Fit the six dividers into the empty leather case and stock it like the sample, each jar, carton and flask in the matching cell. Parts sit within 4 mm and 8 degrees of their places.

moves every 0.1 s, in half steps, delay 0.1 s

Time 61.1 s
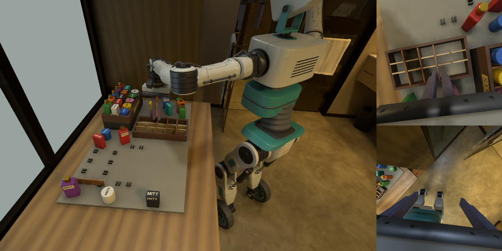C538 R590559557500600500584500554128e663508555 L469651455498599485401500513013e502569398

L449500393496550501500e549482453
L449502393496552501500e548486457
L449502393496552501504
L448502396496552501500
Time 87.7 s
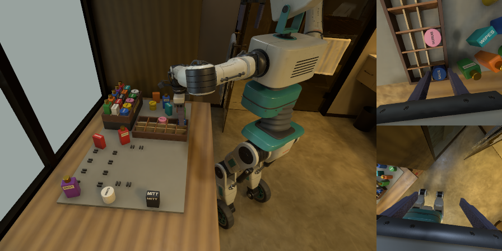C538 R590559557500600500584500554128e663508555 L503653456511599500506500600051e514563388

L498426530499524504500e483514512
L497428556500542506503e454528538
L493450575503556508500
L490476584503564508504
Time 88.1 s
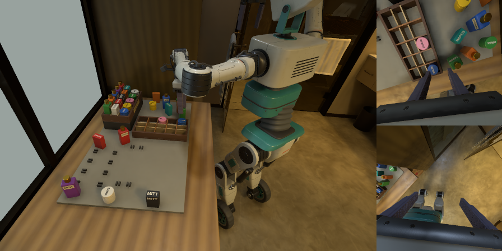C538 R590559557500600500584500554128e663508555 L502638465507600498528500596051e510565390

L491492588503566509500
L491500588505566509506
L492502590507564508500
L494502589509564507500
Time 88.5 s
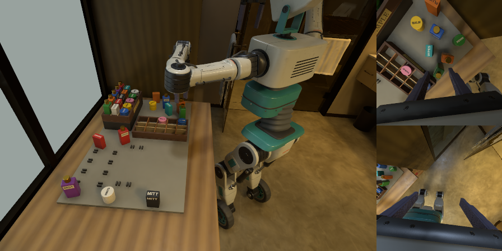C538 R590559557500600500584500554128e663508555 L500636484500600499571500571057e496572407

L494508589510566505500e469512568
L493518587510564503503e477512566
L494538585510562505500
L497556575510556503500
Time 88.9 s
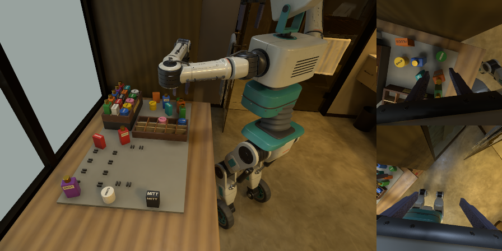C538 R590559557500600500584500554128e663507555 L499639504498600506596500529060e489576424

L497552550507538502500
L498540524504518501500
L500522506
L500508500
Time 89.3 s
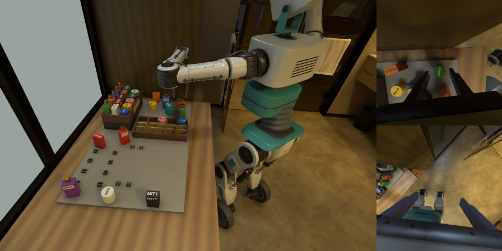C538 R590559557500600500584500554128e663508555 L499650513500599510600500504060e487581432

hold
L500500500
L500502500
L500512500
L499524498
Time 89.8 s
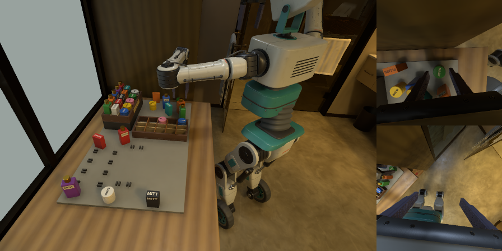C538 R590559557500600500584500554128e663508555 L499650513499599511600500505060e487581432

L499526498
L500520500
L500510500
hold
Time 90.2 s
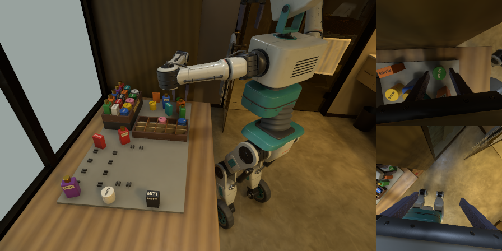C538 R590559557500600500584500554128e663508555 L499655513500599511600500505060e488582432

hold
L500500500500502500478
hold
hold
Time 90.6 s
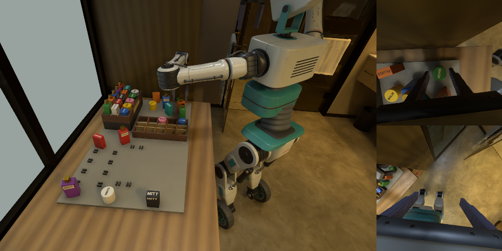C538 R590559557500600500584500554128e663508555 L499655513500599511600500504060e488582432

hold
hold
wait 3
L497472497500502500500
L492444490500508500500
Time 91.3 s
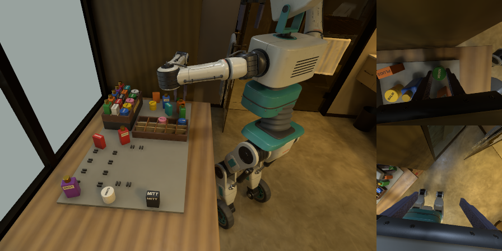C538 R590559557500600500584500554128e663508555 L499655513500599511600500504041e488582431

L484420472500522500500
L472410453500536500500
L462420437500546500500
L457442426500552500500
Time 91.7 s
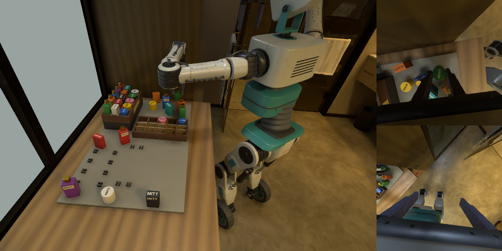C538 R590559557500600500584500554128e663508555 L494637505502599511599500483041e490575421

L452472420500560500500
L448496415500564500500
L445512411498566501500
L445518411498568501500
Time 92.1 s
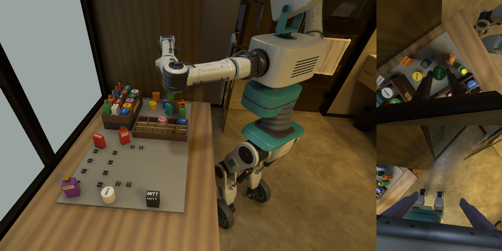C538 R590559557500600500584500554128e663508555 L484632489506599510585500447041e495572409

L447520411498568501500
L447520411501566502500
L448522415501564502500
L453528423498558501500
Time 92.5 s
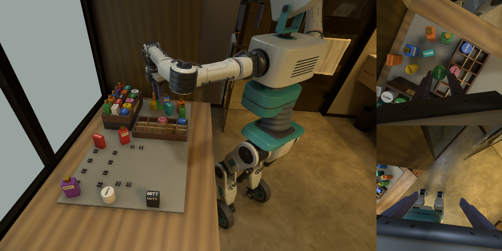C538 R590559557500600500584500554128e663508555 L471637467510599506543501410041e503568398

L468532452498538501500e506504492
L486532479499518503500
L496520495
hold
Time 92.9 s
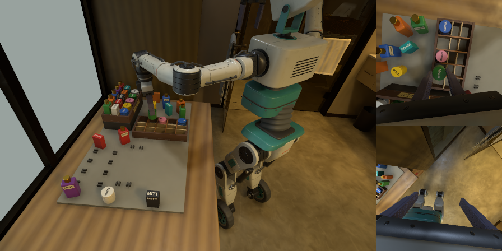C538 R590559557500600500584500554128e663508555 L465643458511599502520500402041e503568397

L500500500500500500500
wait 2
L502502499
L503506501
L503512501
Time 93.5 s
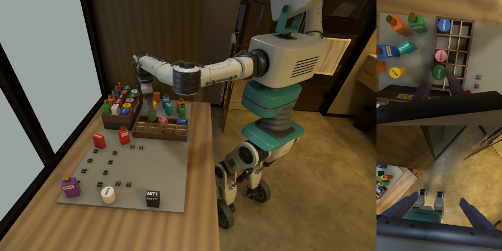C538 R590559557500600500584500554128e663508555 L465644458510599502520500402041e503568397

L500516500
L500520500
L500524500
L500526500
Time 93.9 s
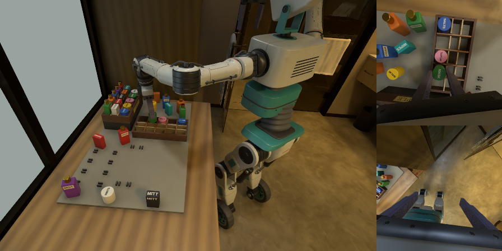C538 R590559557500600500584500554128e663508555 L465648458511599502520500402041e503568398

L500526500
L500520500
L500514500
hold
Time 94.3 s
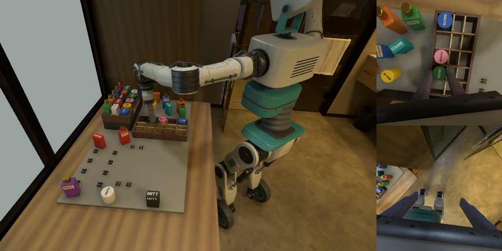C538 R590559557500600500584500554128e663508555 L465653458511599502520500402041e502568398

hold
L500500500500500500510
hold
hold
hold
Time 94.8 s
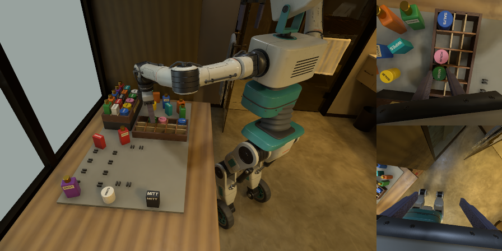C538 R590559557500600500584500554128e663508555 L465653458510599502520500402051e502568399

hold
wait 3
L501472502500498500500
L500446511500494500503
L493452551499478504500
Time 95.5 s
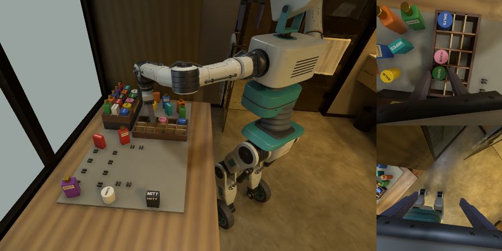C538 R590559557500600500584500554128e663508555 L465649459510599503521500402051e503568398

L486476592498462507506
L484498614496452506500
L483510619496448506500
L484514616494450508500
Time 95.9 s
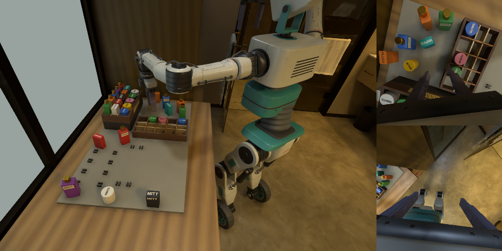C538 R590559557500600500584500554128e663508555 L463645479505600503549500413057e493575414

L485514607494454508500e464524596
L490520574498466505500
L494522536499482504503
L498516511
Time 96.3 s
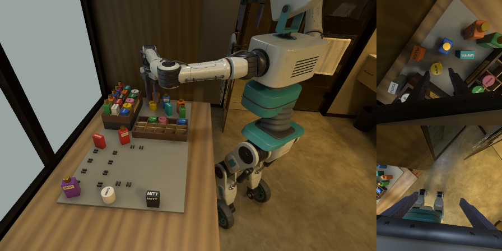C538 R590559557500600500584500554128e663508555 L460649498501600500572500431057e488579429

hold
L500500500500500500500
hold
hold
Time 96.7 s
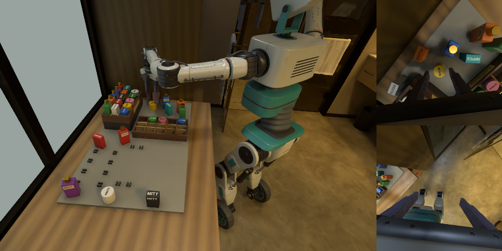C538 R590559557500600500584500554128e663508555 L460650499500600500573500432060e488579430

hold
L499512498
L501524497502500499500
L502526499
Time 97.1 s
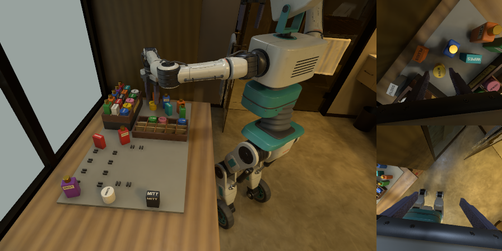C538 R590559557500600500584500554128e663508555 L460652499500600500573500432060e488579430

L500522500
hold
L500504500
hold
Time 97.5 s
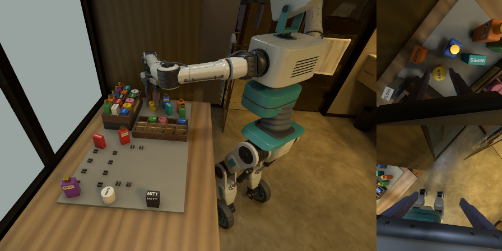C538 R590559557500600500584500554128e663508555 L460656499500600501573500432060e488580429

L500500500500500500478
hold
hold
hold
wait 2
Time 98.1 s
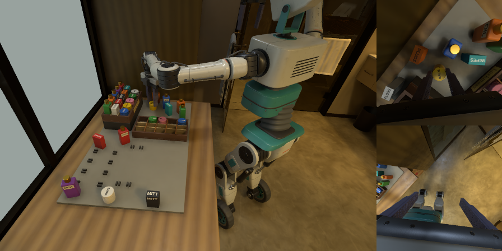C538 R590559557500600500584500554128e663508555 L460656499500600501573500432041e488580429

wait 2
L504476494500492500500
L510452486500480500500
L519442476500462500500
L526446465499446498500
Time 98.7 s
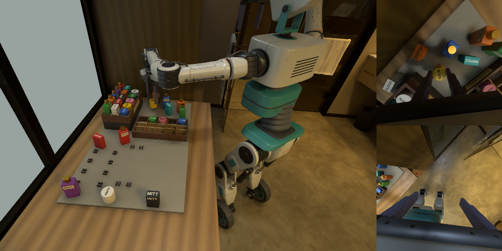C538 R590559557500600500584500554128e663508555 L462647496500600501583501445041e489578425

L528452460499438498500
L529458458499438498500
L530462459500438500500
L530466459499436498500
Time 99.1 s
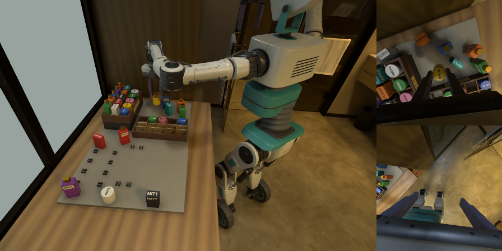C538 R590559557500600500584500554128e663508555 L468639488499600501598501483041e491575418

L530478459499436498500
L530492459499436498500
L530502459499436498500
L529506458499436498500
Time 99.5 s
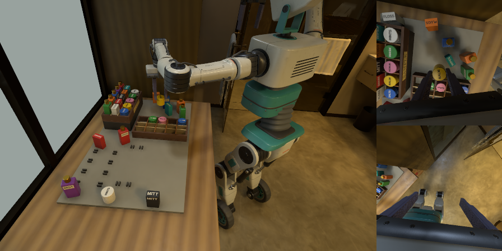C538 R590559557500600500584500554128e663508555 L475635478499600501593500537041e497571406

L530508459500436500500
L530508459500438500500
L530508459499438498500e530492459
L530506459501436497500
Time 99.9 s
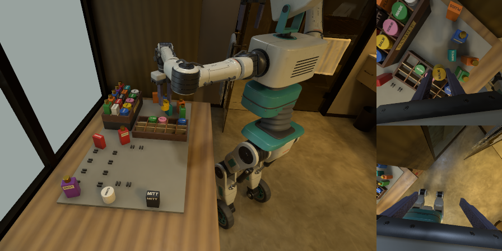C538 R590559557500600500584500554128e663508555 L481637470499600500570500572041e502568399

L528506460502436499500
L529510458500438500500
L528512460499440498500
L526516465499446498500
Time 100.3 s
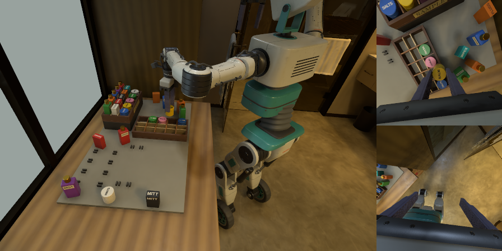C538 R590559557500600500584500554128e663507555 L487638461499600501528500596041e510566390

L517524477500464500500
L507528489500482500500
L503520497
hold
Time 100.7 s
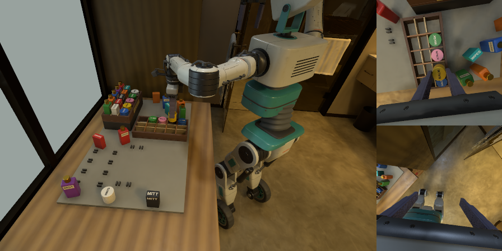C538 R590559557500600500584500554128e663507555 L490644456499600500505500600041e515563386

hold
hold
L499502503
L499504503
L499510503
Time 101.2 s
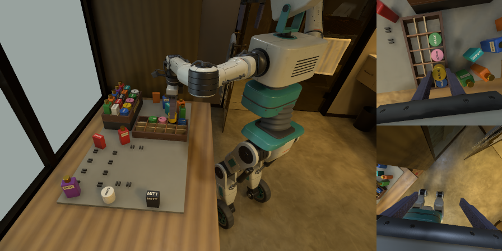C538 R590559557500600500584500554128e663507555 L490644457499600501505500600041e515563386

L498514501
L500520500
L500524500e494508506
L500526500
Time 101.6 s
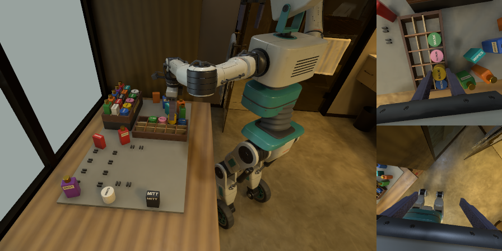C538 R590559557500600500584500554128e663507555 L490647457500600500505500600041e514563387

L500524500
L500520500
L500514500
hold
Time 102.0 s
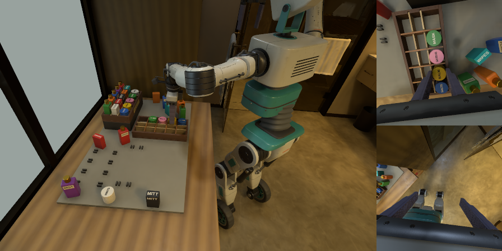C538 R590559557500600500584500554128e663507555 L490653457500600500505500600041e513564388

hold
hold
L500500500498500501510
hold
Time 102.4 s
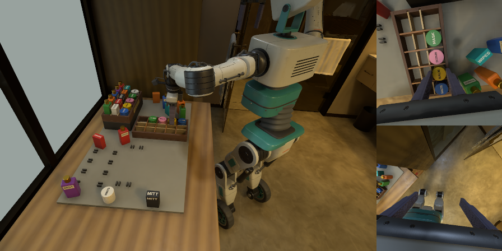C538 R590559557500600500584500554128e663507555 L490654457499600500505500600041e513564388

hold
hold
hold
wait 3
L499474498
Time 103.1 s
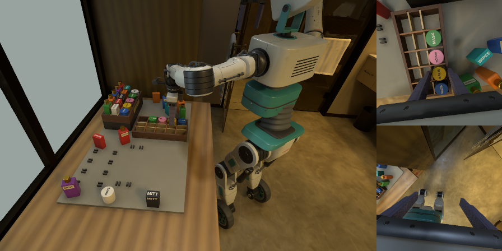C538 R590559557500600500584500554128e663507555 L490654457499600500505500600051e512564389

L497448491502504499500
L482448462501518497500
L468464429498532494500e547492466
L458484407498542494500e549494470
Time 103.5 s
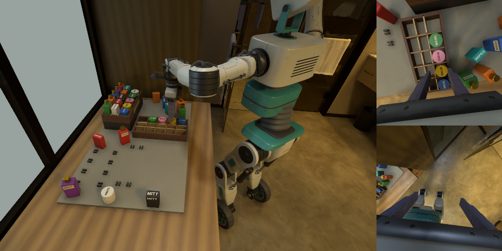C538 R590559557500600500584500554128e663507555 L489645453500600500511500599051e517563385

L453498398498546494503e541494477
L451504394497548492500
L451506392496548495504
L451506392494548496500
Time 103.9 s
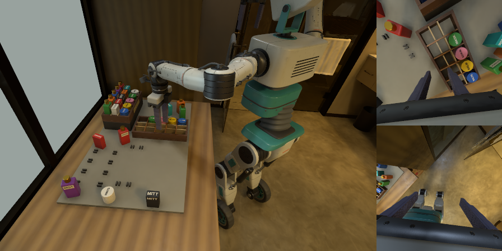C538 R590559557500600500584500554128e663507555 L478643432505600499543499590051e526561379

L451504394494548496504
L451504394494548496500e498504501
L449504393495550498500e494506502
L449506393493550498500e491508503
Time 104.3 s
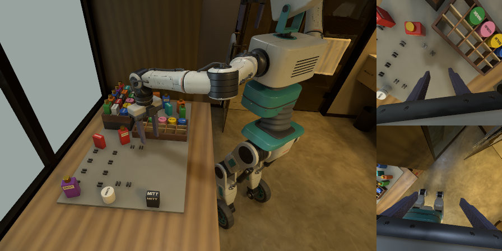C538 R590559557500600500584500554128e663508555 L466645405508599493575499566056e527561379

L449506393491548499500
L448504396491548499503
L447504394493548498500
L447506394492550501500
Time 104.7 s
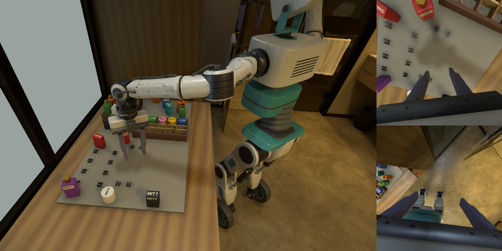C538 R590559557500600500584500554128e663508555 L457646384506599487592499539059e525562380

L447506394492550501500
L448504397492546501500
L450506409492542503500
L465512438492530503500
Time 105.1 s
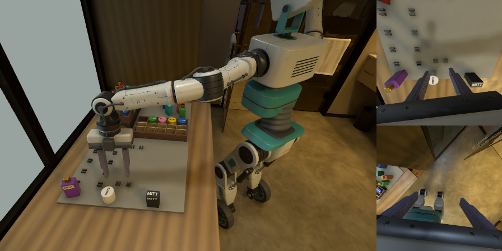C538 R590559557500600500584500554128e663508555 L446647361502598482600499504059e518566384

L478518470494516502500
hold
L496504499
hold
